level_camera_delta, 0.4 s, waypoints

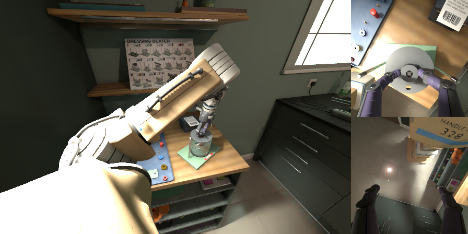R 306 143 -152, 0 100 0, -49 0 87, 126, tips 0 -74 146, 0 74 147. L 139 425 542, -10 99 9, 68 0 74, 33, tips 0 25 145, 0 -25 146. Base. Head 61 31. Camera 569, 0 52 86, 100 0 0

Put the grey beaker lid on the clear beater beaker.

R500500500500500500500i500500500 L500510500500500500485t500482493i500528489 B500500500 E500499
